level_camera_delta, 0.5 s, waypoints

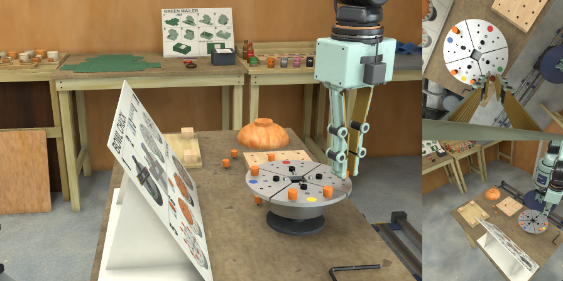R 256 368 891, 0 100 0, 88 0 48, 16. Base. Camera 507, 0 34 94, 100 1 0

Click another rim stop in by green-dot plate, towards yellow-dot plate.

R500504500500500500484 B500500500
